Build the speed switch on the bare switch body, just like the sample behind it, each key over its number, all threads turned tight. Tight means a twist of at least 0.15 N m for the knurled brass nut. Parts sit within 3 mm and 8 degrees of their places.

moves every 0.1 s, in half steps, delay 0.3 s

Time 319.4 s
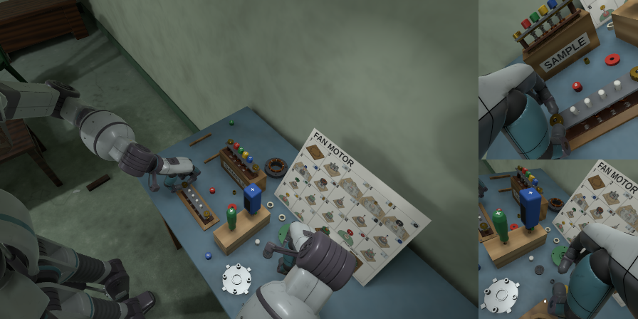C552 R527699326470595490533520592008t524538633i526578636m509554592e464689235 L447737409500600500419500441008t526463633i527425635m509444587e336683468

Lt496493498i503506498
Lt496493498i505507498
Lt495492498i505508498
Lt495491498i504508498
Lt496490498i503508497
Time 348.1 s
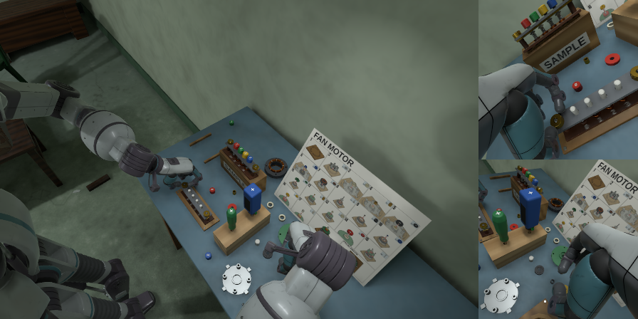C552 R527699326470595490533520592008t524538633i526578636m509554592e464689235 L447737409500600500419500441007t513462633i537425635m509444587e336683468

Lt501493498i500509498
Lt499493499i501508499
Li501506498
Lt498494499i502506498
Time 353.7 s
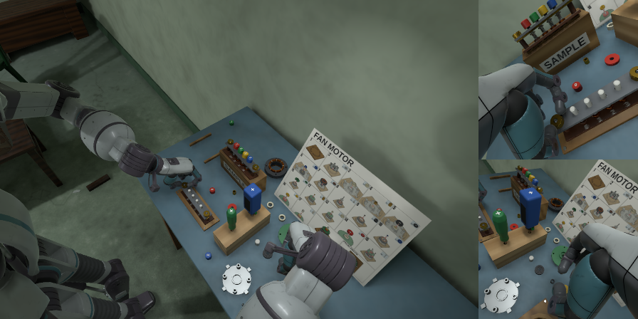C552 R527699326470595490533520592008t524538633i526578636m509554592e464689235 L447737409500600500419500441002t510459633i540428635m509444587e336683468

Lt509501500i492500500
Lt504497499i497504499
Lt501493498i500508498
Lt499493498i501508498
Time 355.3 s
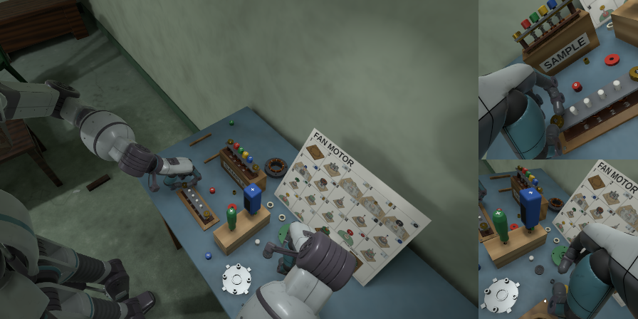C552 R527699325470595490533520592008t524538633i526578636m509554592e464689235 L447737409500600500419500442001t515459633i537430635m509444587e336683468

Lt504505500i497494500
Lt511505500i491494500
Lt514504500i487495500
Lt512502499
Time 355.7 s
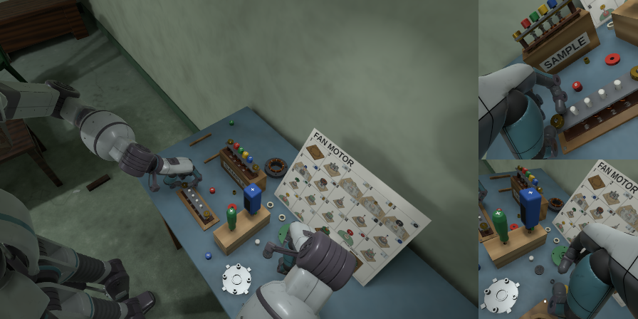C552 R527699326470595490533520592008t524538633i526578636m509554592e464689235 L447737409500600500419500441003t510459633i540428635m509444587e336683468

Lt506499499i495503499
Lt502495499i499507499
Lt501492498i501509498
Lt499493499
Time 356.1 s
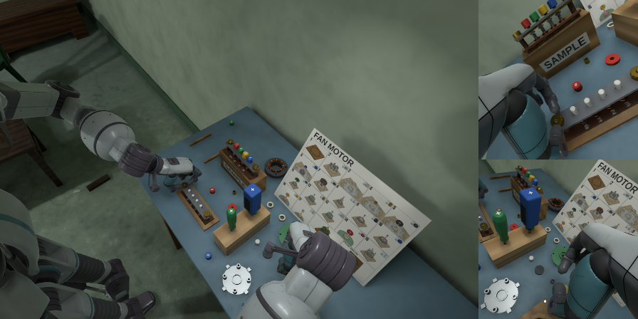C552 R527699326470595490533520592008t524538633i526578636m509554592e464689235 L447737409500600500419500441011t525464633i527422635m509444587e336683468

hold
Lt497494498i502506498
Lt496494498i504506498
Lt495493498i505507498
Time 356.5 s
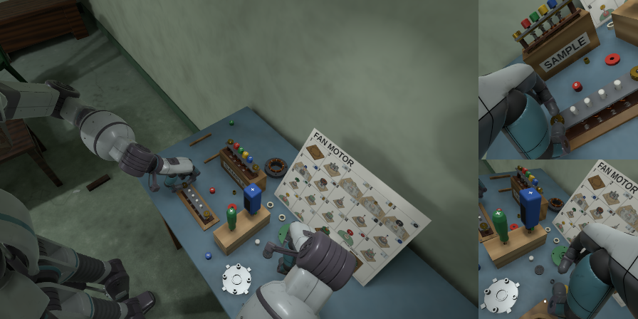C552 R527699326470595490533520592008t524538633i526578636m509554592e464689235 L447737409500600500419500442006t526462633i527426635m509444587e336683468

Lt495492498i505508497
Lt495491498i504508497
Lt496491498i502508497
Lt498491498i501508497
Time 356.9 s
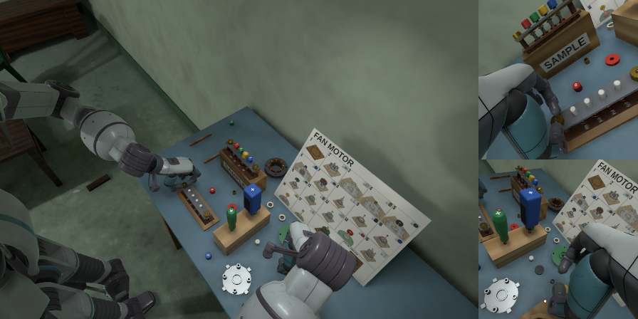C552 R527699326470595490533520592008t524538633i526578636m509554592e464689235 L447737409500600500419500441005t522461633i531426636m509444587e336683468

Lt497498500i503501500
Lt496501500i503497500
Lt497503500
Lt501505500i499494500
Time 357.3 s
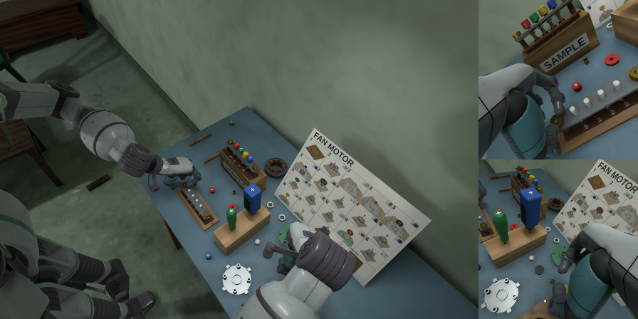C552 R527699325470595490533520592008t524538633i526578636m509554592e464689235 L447737409500600500419500442000t514458633i537430635m509444587e336683468

Lt508505500i493494500
Lt513505500i488494500
Lt513503500i489496500
Lt508500499i493501499
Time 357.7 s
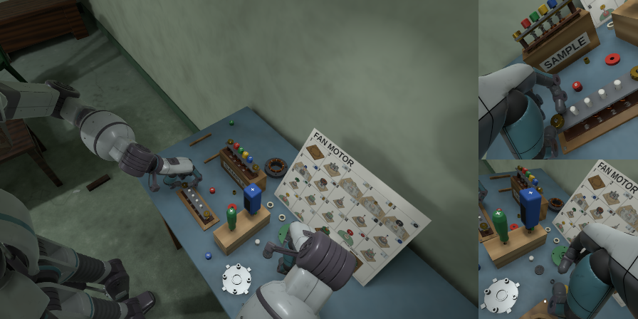C552 R527699326470595490533520592008t524538633i526578636m509554592e464689235 L447737409500600500419500441004t511460633i540427635m509444587e336683468

Lt503496499i498506499
Lt501493498i501509498
Lt499493499i501508499
Li501506498
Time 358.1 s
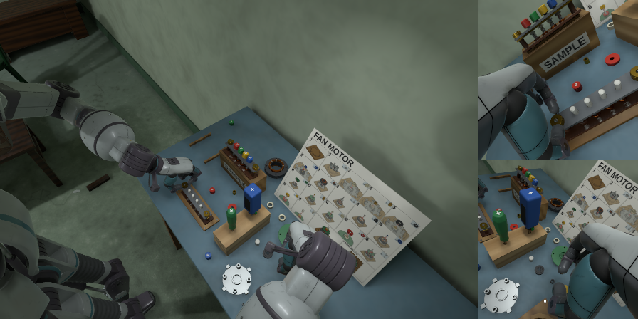C552 R527699326470595490533520592008t524538633i526578636m509554592e464689235 L447737409500600500419500441011t525464633i527422635m509444587e336683468

Lt498494499i502506498
Lt497493498i504506497
Lt495493498i504507497
Lt495492498i505507497
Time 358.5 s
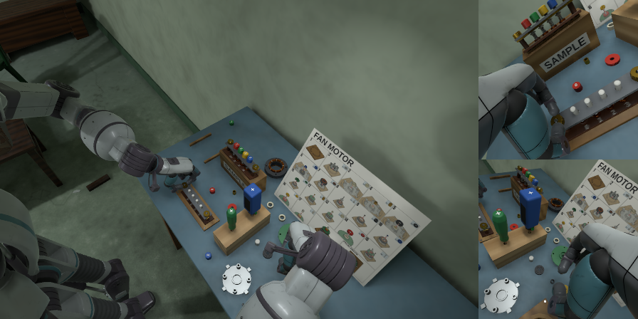C552 R527699326470595490533520592008t524538633i526578636m509554592e464689235 L447737409500600500419500442007t525462633i527426636m509444587e336683468

Lt495491498i504508497
Lt496491498i503508497
Lt497491498i501508498
Lt496497500i502502500
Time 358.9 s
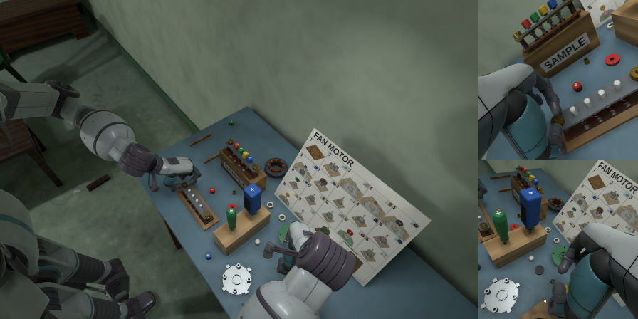C552 R527699326470595490533520592008t524538633i526578636m509554592e464689235 L447737409500600500419500441005t520461633i532427636m509444587e336683468

Lt495500500i503499500
L500504503t494501500i503497500
Lt498503500i502496500
Lt505504500i496494500
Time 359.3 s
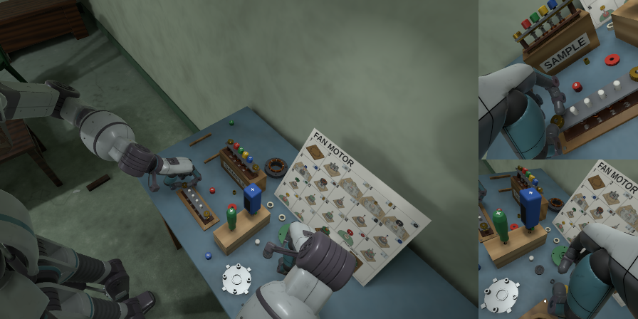C552 R527699326470595490533520592008t524538633i526578636m509554592e464689235 L447737409500600500419500441000t515458633i537431635m509444587e336683468

Lt512505499i490494499
Lt514504500i487495500
Lt511502500i491499500
Lt505498499i496503499
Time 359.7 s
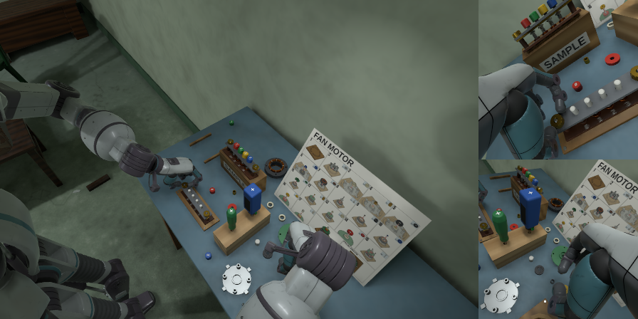C552 R527699326470595490533520592008t524538633i526578636m509554592e464689235 L447737409500600500419500441005t512461633i539426635m509444587e336683468

Lt502494498i500508498
Lt501492498i501508498
Lt499494499
Lt498494499i502506499
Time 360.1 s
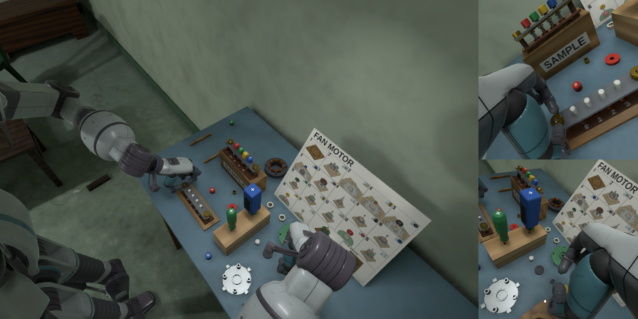C552 R527699326470595490533520592008t524538633i526578636m509554592e464689235 L447737409500600500419500441010t526464633i527423635m509444587e336683468

Lt497494498i503506498
Lt496493498i504507498
Lt494492498i504507497
Lt494492498i504508497
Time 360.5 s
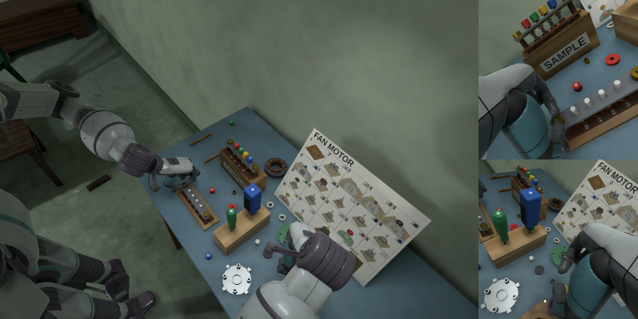C552 R527699326470595490533520592008t524538633i526578636m509554592e464689235 L447737409500600500419500442007t525462633i528426635m509444587e336683468

Lt495491498i503508497
Lt496491498i502508497
hold
Lt494498500i503501500
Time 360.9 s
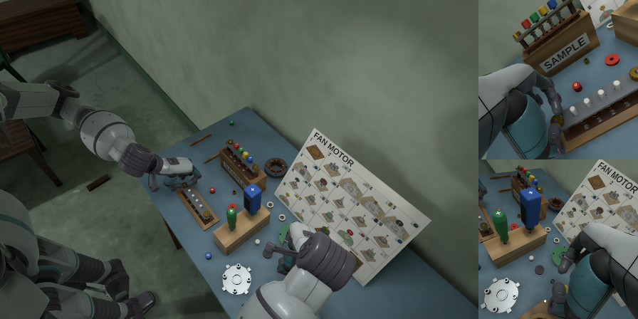C552 R527699325470595490533520592008t524538633i526578636m509554592e464689235 L447737409500600500419500441004t519460633i534428635m509444587e336683468

Lt493501500i503497500
Lt495503500i503496500
Lt502505500i499494500
Lt510505500i493493500
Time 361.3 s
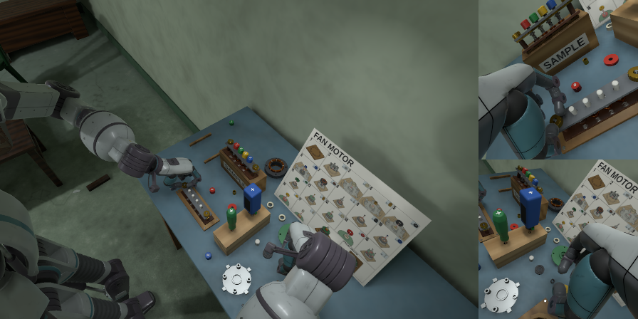C552 R527699325470595490533520592008t524538633i526578636m509554592e464689235 L447737408500600500419500441000t514458633i538431635m509444587e336683468

Lt514504500i488494500
Lt512502500i489497500
Lt507499499i494502499
Lt503496499i498506499
